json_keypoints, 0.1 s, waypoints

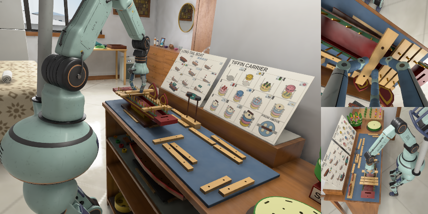R 390 239 154, 0 0 -100, 0 100 0, 28, tips 0 -24 147, 18 11 148, -18 12 147. Base. Camera -144 -860 501, 49 80 -34, 86 -50 7
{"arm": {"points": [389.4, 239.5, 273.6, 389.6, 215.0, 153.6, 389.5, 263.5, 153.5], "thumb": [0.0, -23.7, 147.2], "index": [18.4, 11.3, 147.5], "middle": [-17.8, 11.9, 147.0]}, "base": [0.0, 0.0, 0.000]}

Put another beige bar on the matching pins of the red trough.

{"arm": {"points": [389.0, 239.9, 269.2, 389.6, 222.5, 149.3, 389.5, 256.0, 149.1], "thumb": [0.0, -13.7, 143.3], "index": [14.8, 3.9, 145.3], "middle": [-15.8, 7.0, 145.7]}, "base": [0.1, 0.5, 0.000]}
